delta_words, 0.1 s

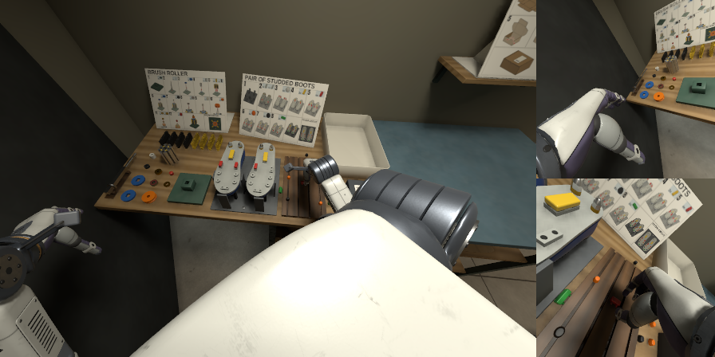R 158 613 441, 0 100 1, 9 -1 100, 15, tips 15 26 124, 15 68 126, 6 44 74, -10 40 66, -21 39 60. L -436 419 146, -5 98 20, 69 18 -70, 96, tips 15 12 123, 21 -106 124, 4 -106 125, -13 -107 122, -28 -104 102. Base. Head -40 54. Camera 672, 0 81 58, 100 0 0

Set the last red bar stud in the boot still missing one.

R right 1 down 1 tipaway 0t499500500i500500500m500500500r500500500l500500500 L right 0 B500500500
